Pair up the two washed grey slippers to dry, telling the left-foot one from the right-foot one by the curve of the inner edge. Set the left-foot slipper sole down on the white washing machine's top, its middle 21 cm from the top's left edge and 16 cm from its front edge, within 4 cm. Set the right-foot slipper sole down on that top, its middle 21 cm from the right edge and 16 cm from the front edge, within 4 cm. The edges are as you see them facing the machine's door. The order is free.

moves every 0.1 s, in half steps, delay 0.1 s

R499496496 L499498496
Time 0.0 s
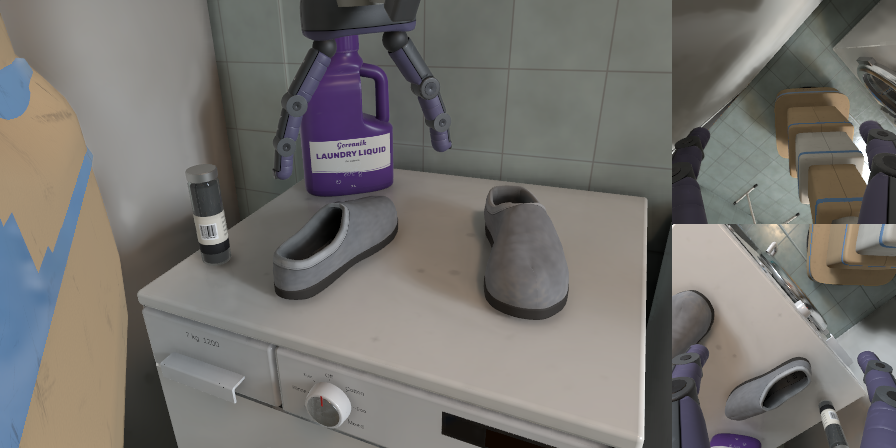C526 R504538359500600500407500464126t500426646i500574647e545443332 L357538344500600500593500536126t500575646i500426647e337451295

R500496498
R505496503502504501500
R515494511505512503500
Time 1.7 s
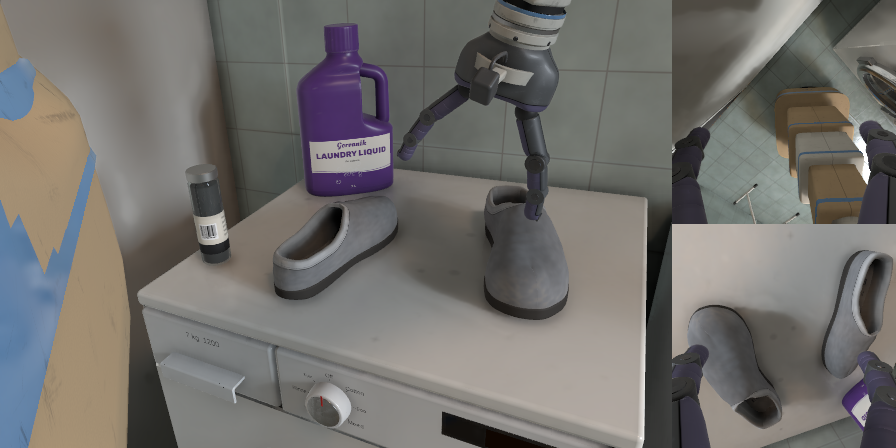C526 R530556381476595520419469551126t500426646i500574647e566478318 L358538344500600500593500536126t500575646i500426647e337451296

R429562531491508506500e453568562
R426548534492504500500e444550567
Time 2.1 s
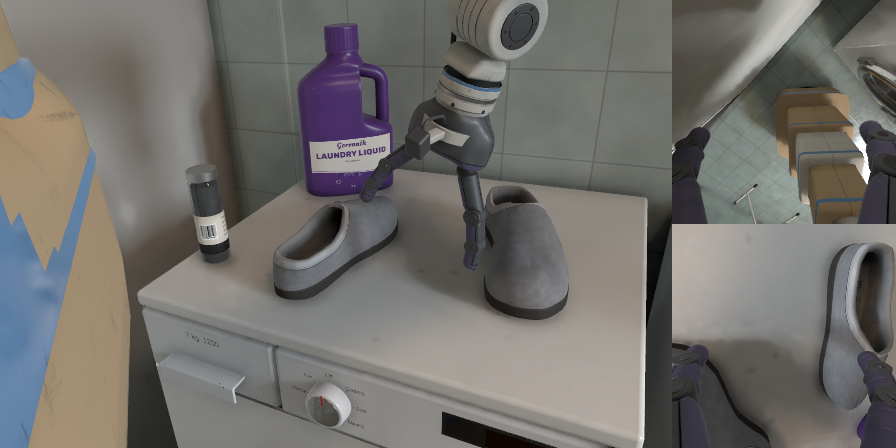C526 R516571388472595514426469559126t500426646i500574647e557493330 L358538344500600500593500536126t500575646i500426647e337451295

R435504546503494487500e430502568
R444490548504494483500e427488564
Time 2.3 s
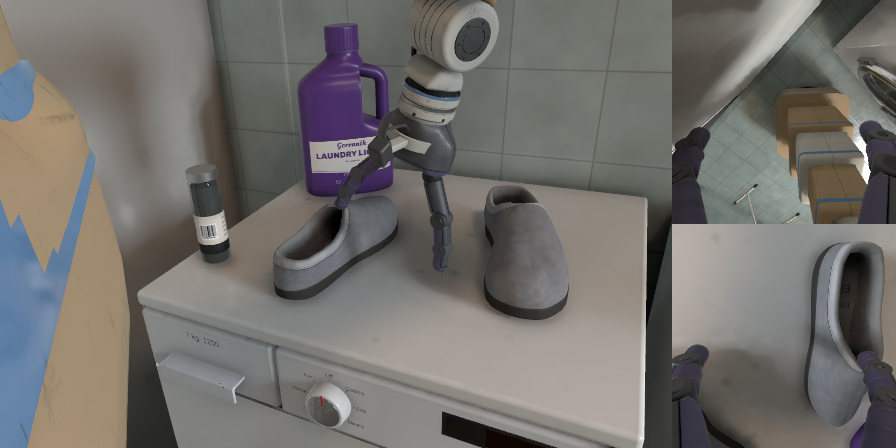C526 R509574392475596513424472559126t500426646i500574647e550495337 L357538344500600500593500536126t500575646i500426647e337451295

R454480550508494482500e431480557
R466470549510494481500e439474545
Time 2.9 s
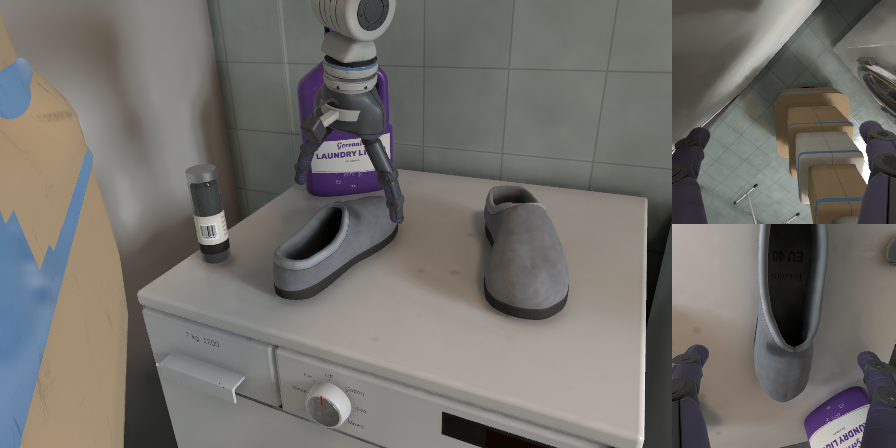C526 R498567408493598520416483551126t500426646i500574647e532487351 L358538344500600500593500536126t500575646i500426647e337451295

R495478515504500493500e476490510
R497486507503500495500e483492506
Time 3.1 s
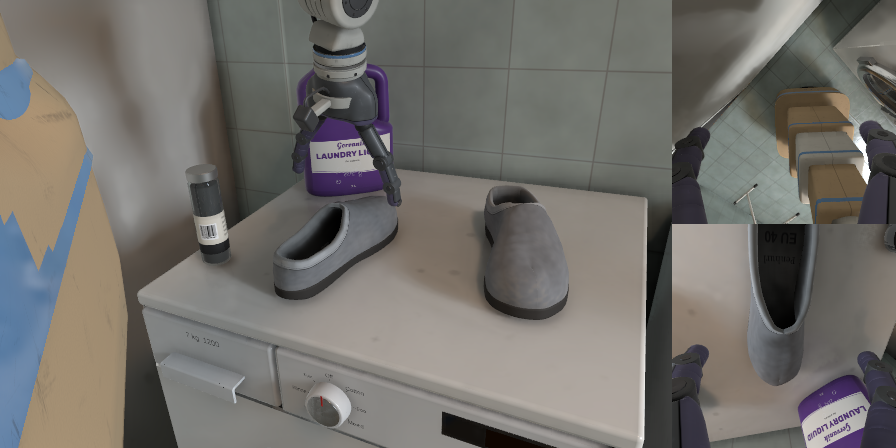C526 R497564412497597523415486550126t500426646i500574647e529485353 L357538344500600500593500536126t500575646i500426647e337451295

Re489494505
hold
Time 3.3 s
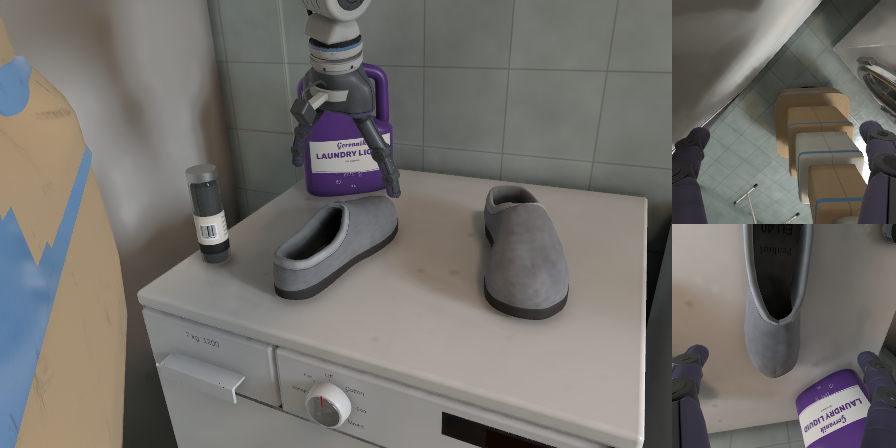C526 R497563413499597524415487550126t500426646i500574647e528484354 L358538344500600500593500536126t500575646i500426647e337451295

hold
hold
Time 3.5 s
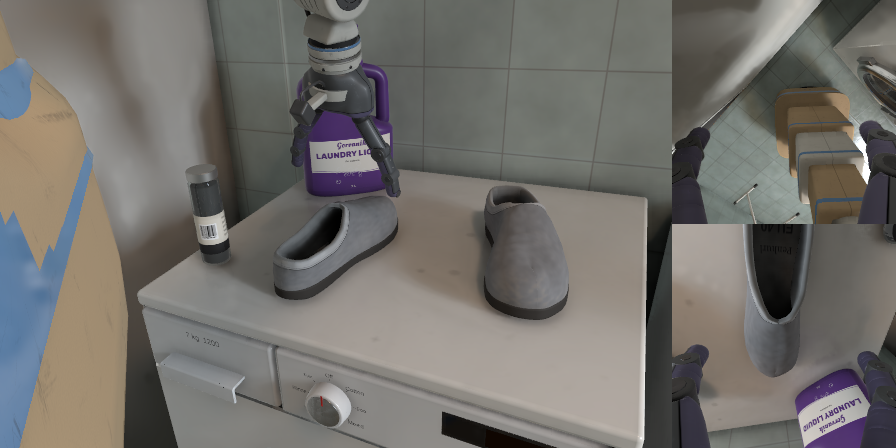C526 R497563413499597524414487550126t500426646i500574647e527484354 L358538344500600500593500536126t500575646i500426647e337451295

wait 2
R498494492
hold
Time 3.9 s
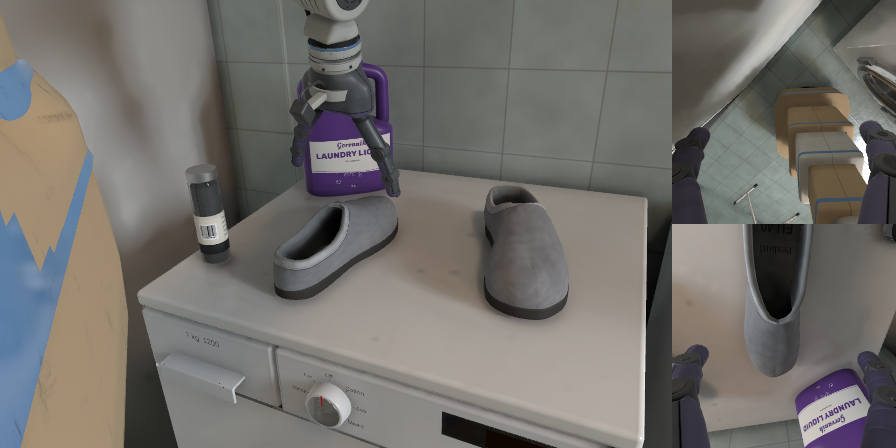C526 R497563413499597524415487550126t500426646i500574647e527484354 L358538344500600500593500536126t500575646i500426647e337451295

R499494494
hold
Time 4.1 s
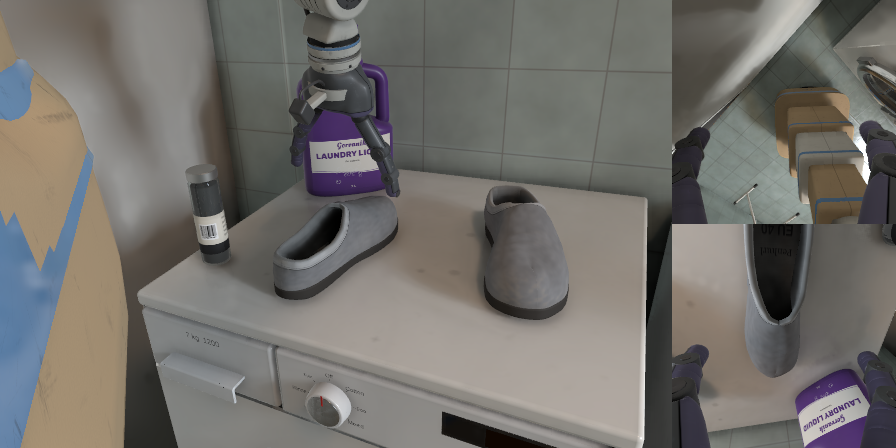C526 R497563413499597524415487550126t500426646i500574647e528484354 L358538344500600500593500536126t500575646i500426647e337451295

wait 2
R499504494t500512500i500488500
R501516494
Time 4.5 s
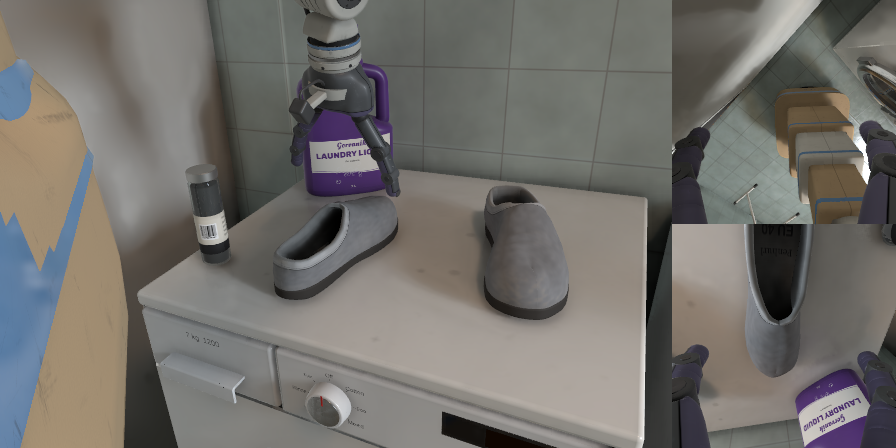C526 R497563413499597524415487550126t500426646i500574647e528484354 L358538344500600500593500536126t500575646i500426647e337451295

R501534494t500511500i500489500
R499548496t500507499i500490499
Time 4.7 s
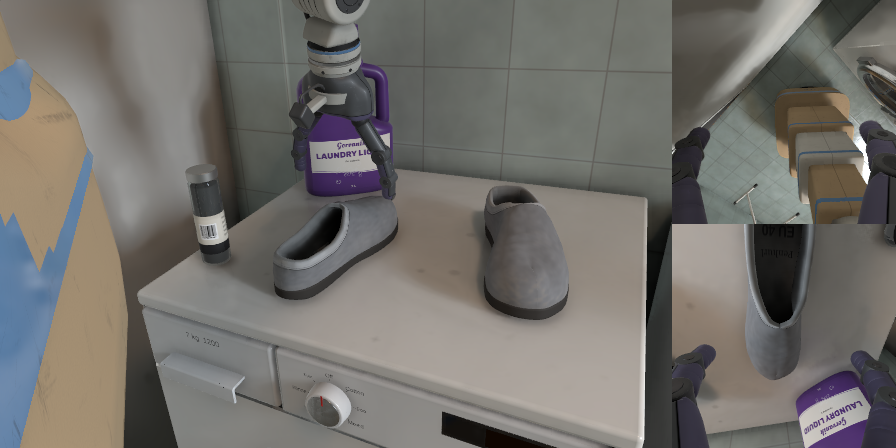C526 R497564412499597524415487550113t500435647i500565647e528485354 L358538344500600500593500536126t500575646i500426647e337451295

R499554496t500506500i500489500
R499554496t500506500i500489500
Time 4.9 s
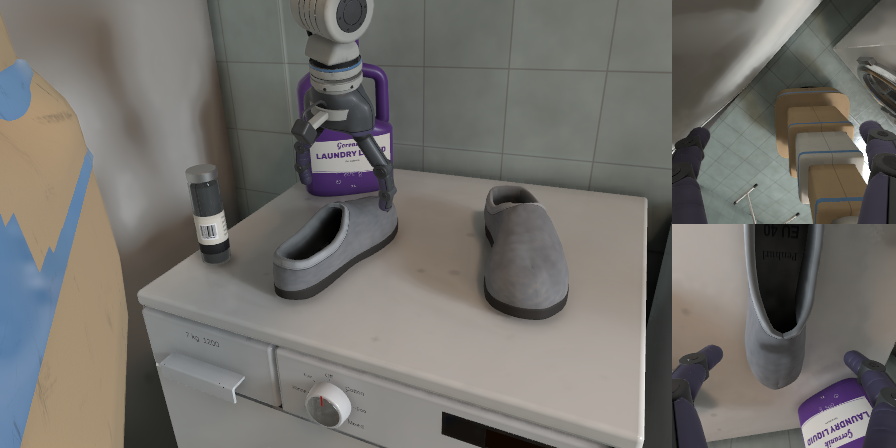C526 R497570412499597524415487550104t500439646i500560647e527487354 L358538344500600500593500536126t500575646i500426647e337451295

R499544496t500506500i500495500
R499534496t500507500i500496500
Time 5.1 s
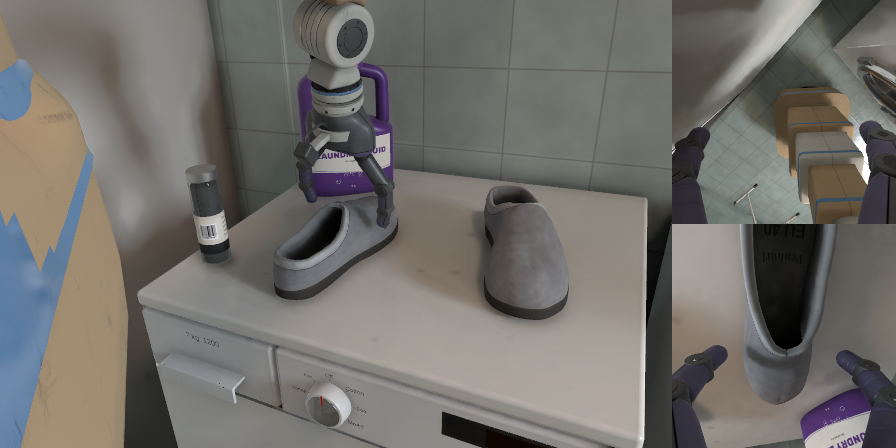C526 R497576412499597524415487550093t500443646i500553647e526490354 L358538344500600500593500536126t500575646i500426647e337451295

R499520496t500499500i500495500
R499508496t500508501i500479499
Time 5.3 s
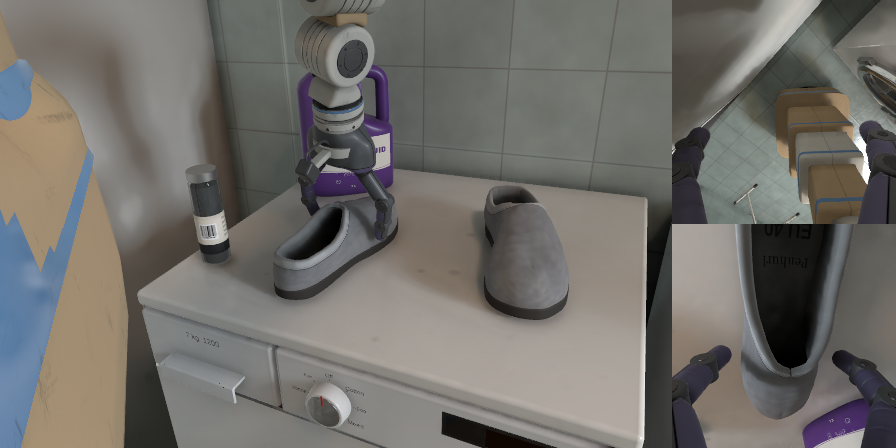C526 R497580412499597524414487550087t500447646i500551647e525493353 L358538344500600500593500536126t500575646i500426647e337451295

R499502496t500502500i500499500
Rt500504500i500498500
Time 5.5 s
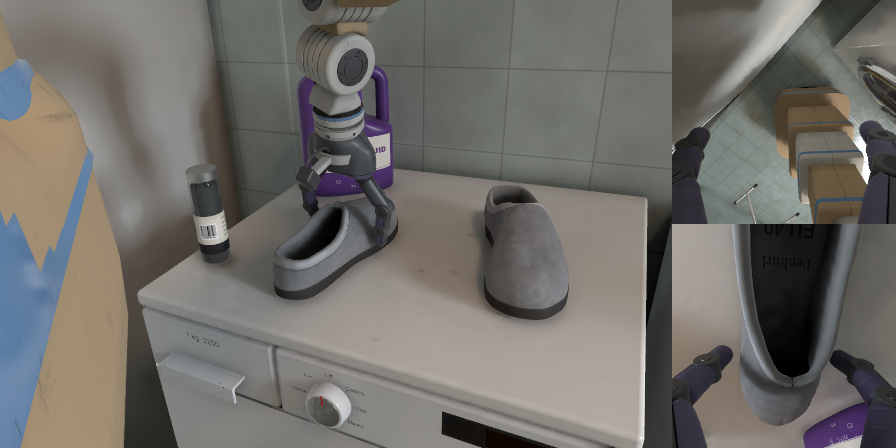C526 R497582412499597524415487550082t500447647i500545647e525493353 L358538344500600500593500536126t500575646i500426647e337451295

Ri500510500
hold
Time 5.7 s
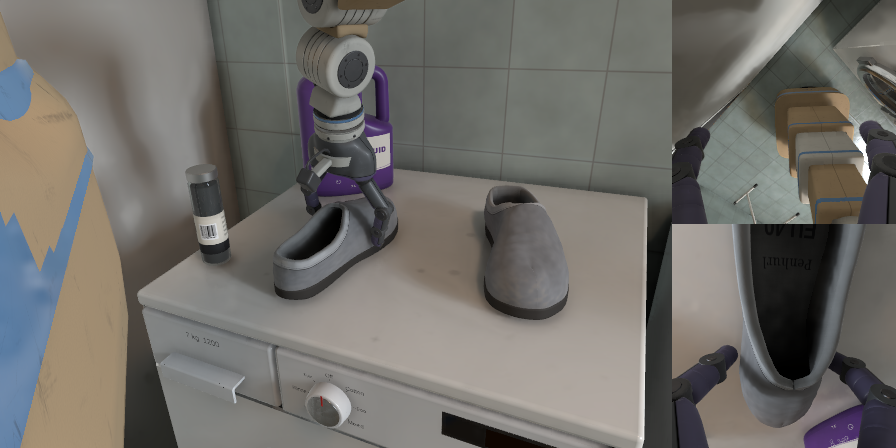C526 R497582412499597524415487550075t500451647i500543647e525494353 L358538344500600500593500536126t500575646i500426647e337451295

hold
hold
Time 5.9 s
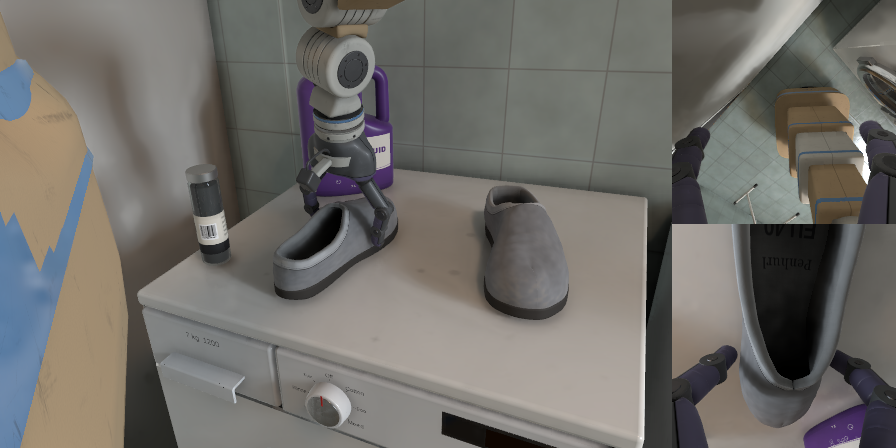C526 R497582412499597524415487550079t500451647i500546647e525494353 L358538344500600500593500536126t500575646i500426647e337451295

hold
Ri500501500
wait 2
Rt500505500i500495500
hold
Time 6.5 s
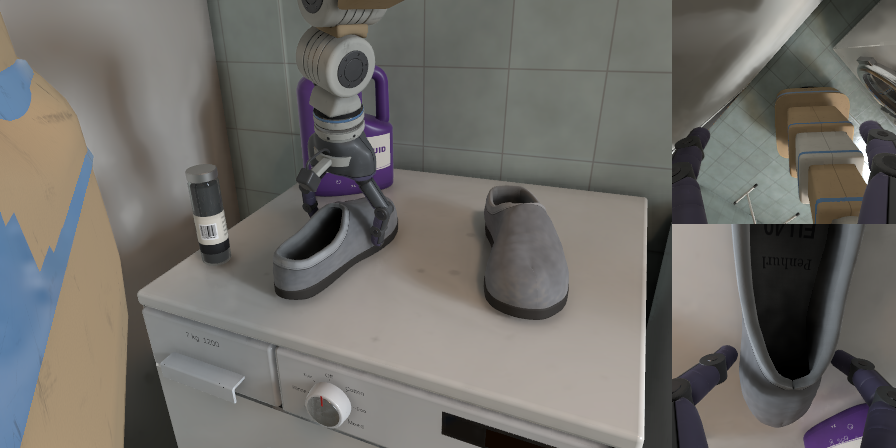C526 R497582412499597524415487550081t500451647i500549647e525494353 L358538344500600500593500536126t500575646i500426647e337451295

hold
Ri500495500
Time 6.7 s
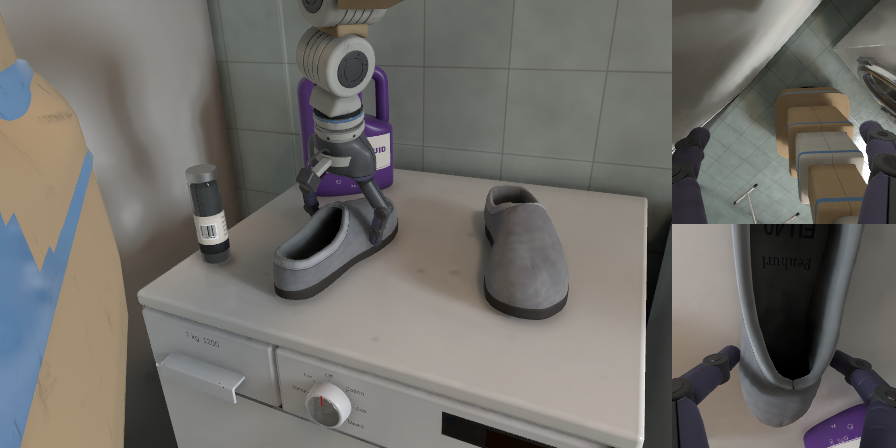C526 R497582412499597524415487550074t500455647i500545647e525494353 L358538344500600500593500536126t500575646i500426647e337451295

Ri500495500
Rt500496500i500495500
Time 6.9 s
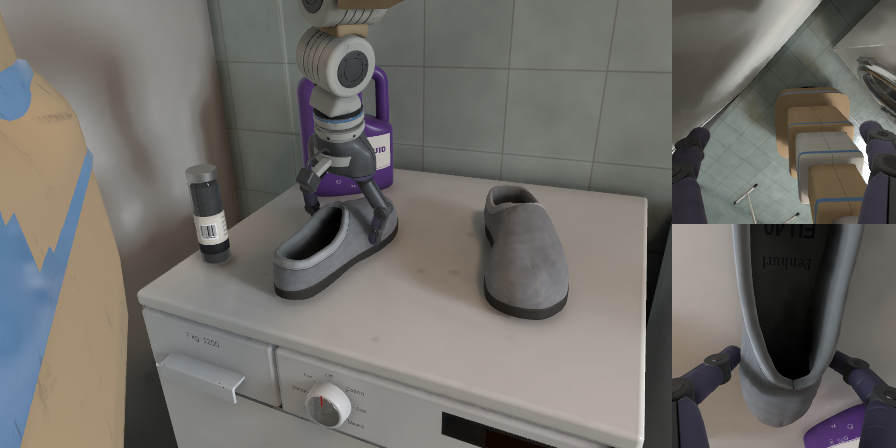C526 R497582412499597524415487550071t500455647i500543647e525494353 L358538344500600500593500536126t500575646i500426647e337451295

Ri500495500
Ri500495500
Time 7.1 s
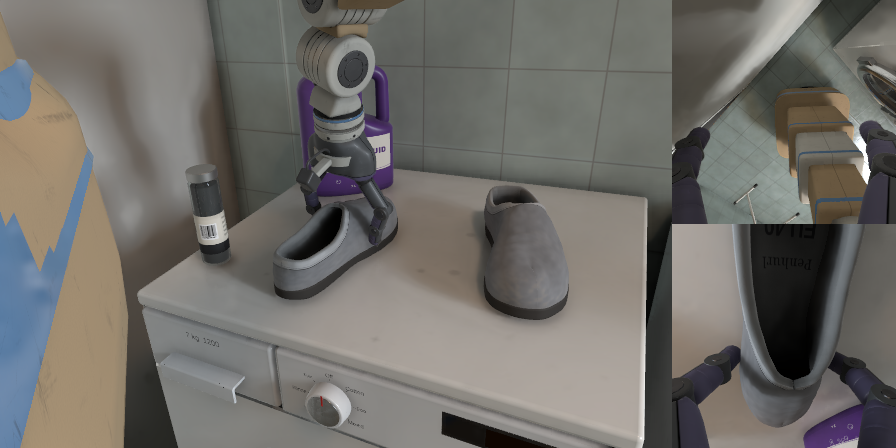C526 R497582412499597524415487550069t500454647i500540647e525494353 L358538344500600500593500536126t500575646i500426647e337451295

Ri500495500
Ri500495500
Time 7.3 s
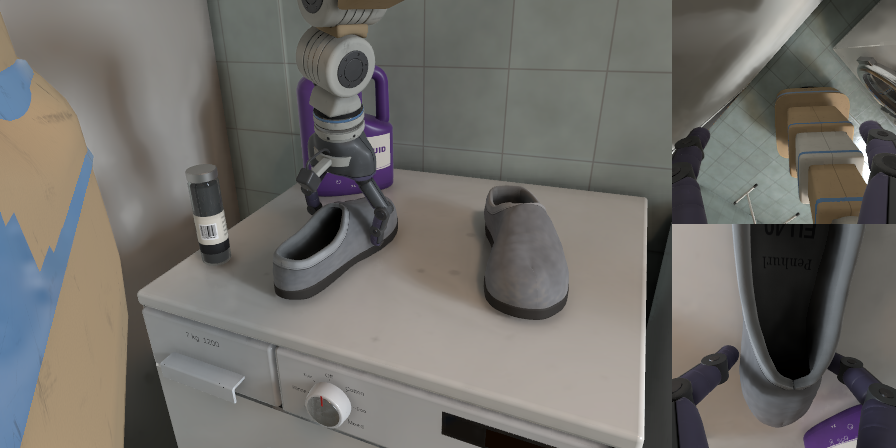C526 R497582412499597524415487550069t500452647i500537647e525494353 L358538344500600500593500536126t500575646i500426647e337451295

Rt500500499i500499500
R499494496t500505500i500493499
Rt500512499i500485497
Rt500517499i500476494
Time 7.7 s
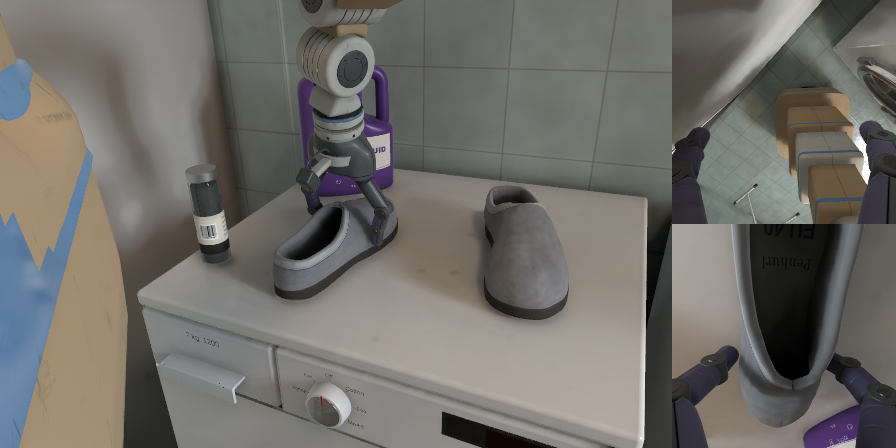C526 R497582412499597524415487550067t500453646i500536647e525494353 L357538344500600500593500536126t500575646i500426647e337451295

Rt500516498i500477494
Rt500519497i500474493
